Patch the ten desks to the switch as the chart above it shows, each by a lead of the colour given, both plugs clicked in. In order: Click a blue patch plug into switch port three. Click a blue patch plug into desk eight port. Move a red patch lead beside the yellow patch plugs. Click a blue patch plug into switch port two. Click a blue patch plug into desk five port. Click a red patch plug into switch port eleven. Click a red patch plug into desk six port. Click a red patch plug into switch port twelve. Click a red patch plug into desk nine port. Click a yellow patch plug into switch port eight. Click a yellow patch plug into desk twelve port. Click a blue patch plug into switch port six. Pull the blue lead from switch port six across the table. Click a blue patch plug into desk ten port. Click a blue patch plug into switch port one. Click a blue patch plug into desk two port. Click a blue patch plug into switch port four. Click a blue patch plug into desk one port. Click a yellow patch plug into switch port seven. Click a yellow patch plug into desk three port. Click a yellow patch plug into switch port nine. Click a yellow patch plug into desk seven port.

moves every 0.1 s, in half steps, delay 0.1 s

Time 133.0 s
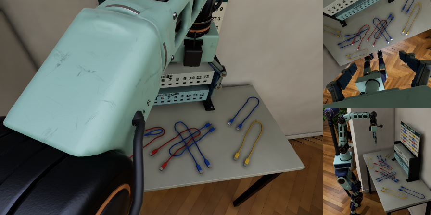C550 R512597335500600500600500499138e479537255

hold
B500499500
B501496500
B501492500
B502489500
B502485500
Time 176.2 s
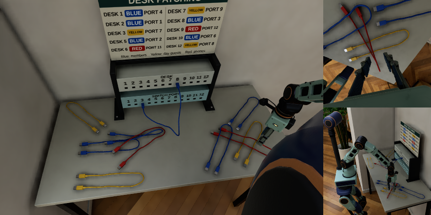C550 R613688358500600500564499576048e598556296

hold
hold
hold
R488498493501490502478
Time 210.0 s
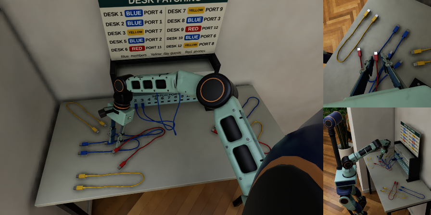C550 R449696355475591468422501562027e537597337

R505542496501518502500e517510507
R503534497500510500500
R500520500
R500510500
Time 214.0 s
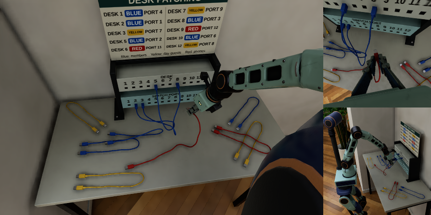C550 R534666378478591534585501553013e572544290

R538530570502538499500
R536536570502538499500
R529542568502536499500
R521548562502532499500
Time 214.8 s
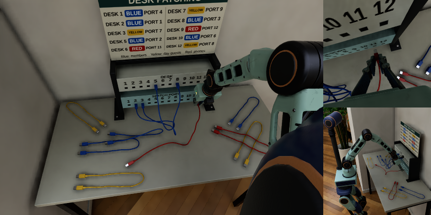C550 R545684404495591541599500514013e559558314

R499506509
R500502506
hold
hold
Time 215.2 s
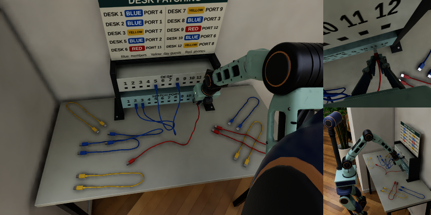C550 R545685406495591541599500514013e559559315

hold
R499506498507500502500
R499508498511500503500
R501506502509500501500
R500504506
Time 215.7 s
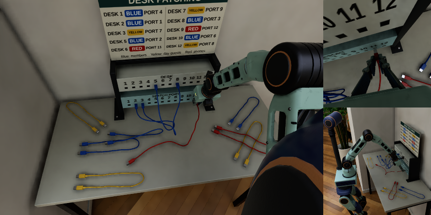C550 R545686406494589545599500514013e559559315

R498506507
R498506507
R500504508
R499500511
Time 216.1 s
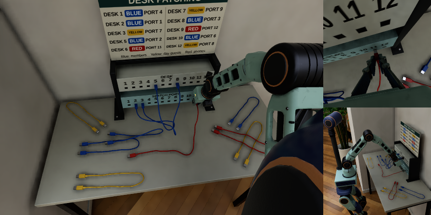C550 R544687407494589546599500514013e558560316

R499500511
R498498515
R498496520
R497496524
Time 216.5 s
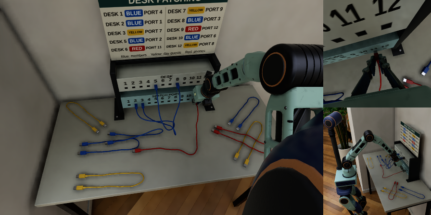C550 R544687409494589545599500514013e559561317

R497496526
R497498530
R497498530
R498496520
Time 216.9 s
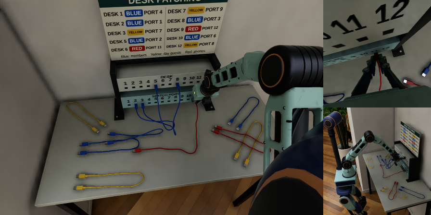C550 R544687411494589544599500514013e559563319

R500496513
R499496504
R502496499
R501496496
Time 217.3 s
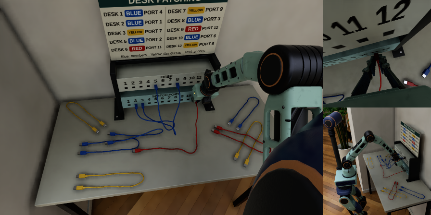C550 R544687411494589545599500514013e558562318

R501496496
hold
hold
R499500504
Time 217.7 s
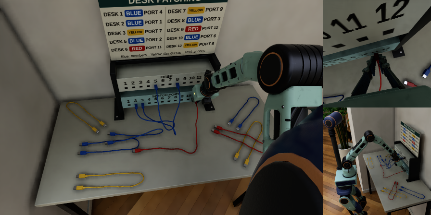C550 R544687411494589546599500514013e558562318

R498502515
R496502522
R496502528
hold
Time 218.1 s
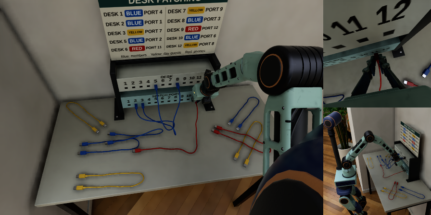C550 R544687411494590544599500514013e558563319

hold
R498504520
R499504511
R500504506
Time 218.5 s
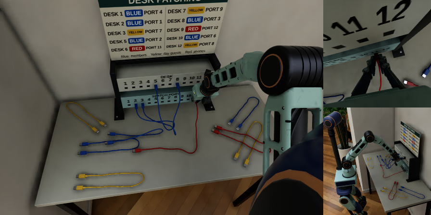C550 R544687411494589545599500514013e558563319

R499502502
R499502502
hold
hold
R499502498
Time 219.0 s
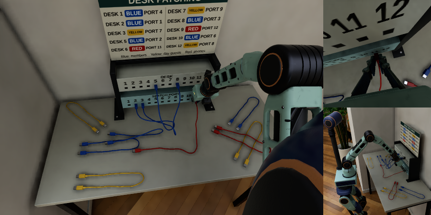C550 R544687411494589546599500514013e558562318

R500502494
hold
hold
R500502494498500501511
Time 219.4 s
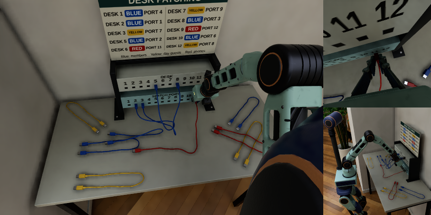C550 R544688411494588547599500514013e558562318

hold
hold
hold
R501498498
R500480485500498500500
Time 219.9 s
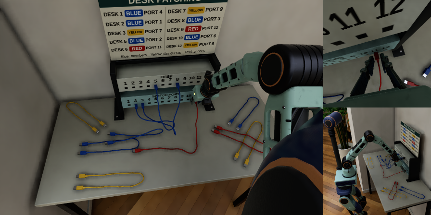C550 R544688410493589546599500514024e558561318

R496460468500492500500
R487448445498480499500
R474450430496470499503
R465456427496464499503
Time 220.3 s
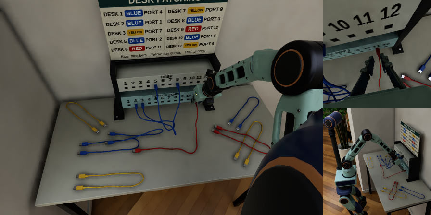C550 R543680403490589545598500521024e562555311

R458462425495462497500
R454466426495462497500
R450472427496462499500
R450484427496462499500
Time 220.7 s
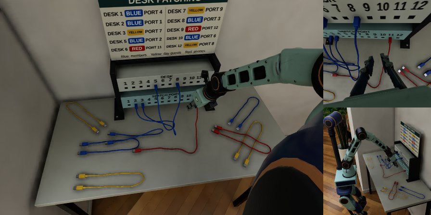C550 R534671386480590539588499547027e570548299

R450496427495460497500
R449506430495460497500
R449512430496462499500
R449514428496462499500
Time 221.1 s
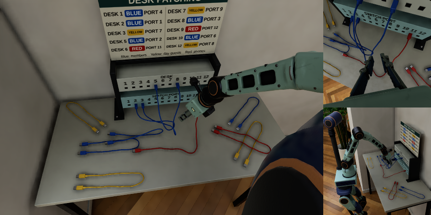C550 R524669370472592529571499570027e573545293

R447512430497462497500
R444512434497462497500
R441514437497464497500
R440514441497464497500
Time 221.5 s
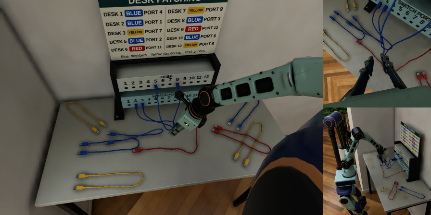C550 R512672355467593519548499588027e574545292

R433516445497462497500
R427522460497462497500
R424530477499464496500
R423538503499464498500
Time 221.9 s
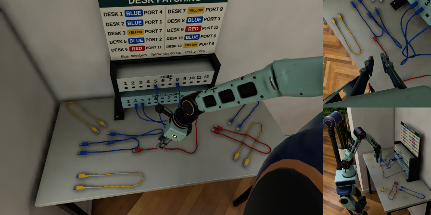C550 R495677343467594506518500598027e567550302

R425542527499464498500e469564591
R432546544499466496500
R445544544501470498500
R463542530502480499500
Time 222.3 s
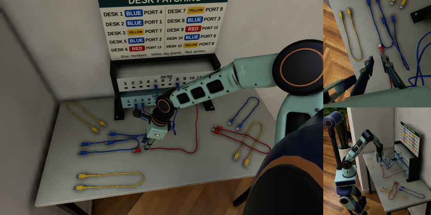C550 R481685347469595497494501600027e561561317

R481536519502490499500
R494522508502496499500
R499506502
hold
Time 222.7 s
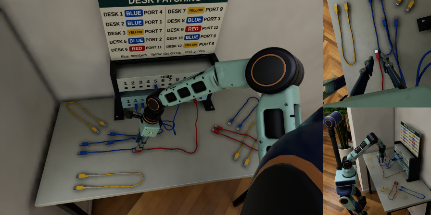C550 R475693352470595494483500599027e556570325

hold
R502520501501502502500
R505542503501504502500
R505550503500504500500
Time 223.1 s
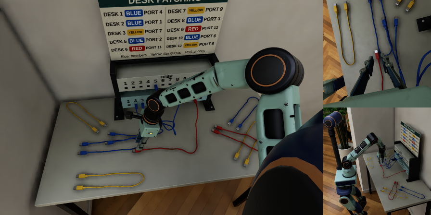C550 R476695352470595495483500599027e556570326

R503542503500504500500
R500532500
R501520502
R500510500
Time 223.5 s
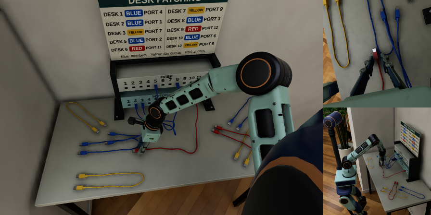C550 R476705352469595495486500599027e554575329

R500504500
hold
R500504500500500500473
hold
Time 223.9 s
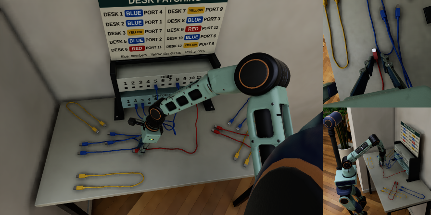C550 R476705352469595495486500599026e554575329

hold
hold
hold
hold
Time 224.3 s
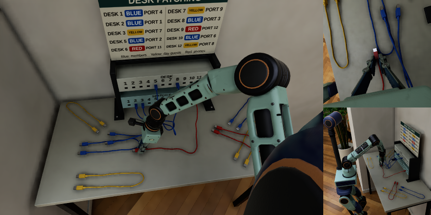C550 R476705352469595495486500599013e554576329

hold
hold
R501478504502502499500
R500452508502508499500
R503434516500518500500
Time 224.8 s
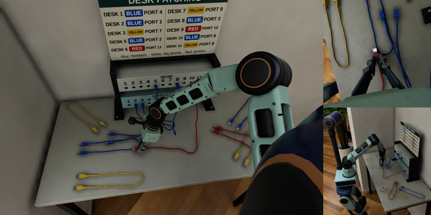C550 R476702353469595497488500599013e554574328

R504430528498530501500
R505432536498536501500
R506438540500536500500
R508442546500536500500
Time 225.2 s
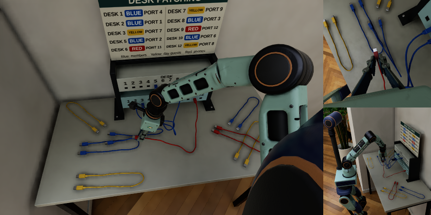C550 R478685361469595505514500599013e555563319

R508444548500534500500
R509444550500536500500
R513444548500536500500
R517444547500536500500
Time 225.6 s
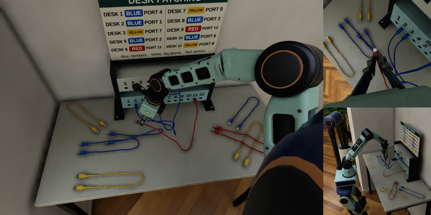C550 R480673372471595513541500591013e554557313

R519446542500536500500
R519448536500536500500
R525448534502536499500
R528456529500536500500
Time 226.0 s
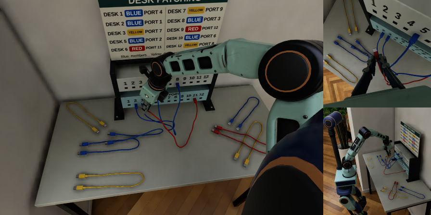C550 R485661380476595520564500576013e552553307

R529464525500536500500
R530472522500536500500
R531480520500536500500
R533486519502538499500
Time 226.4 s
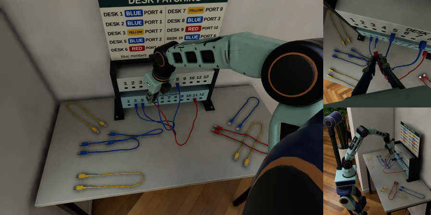C550 R491654385482595526583501556013e550550303

R532492517500536500500
R532496517500536500500
R534496521499536498500
R530498524499534498500
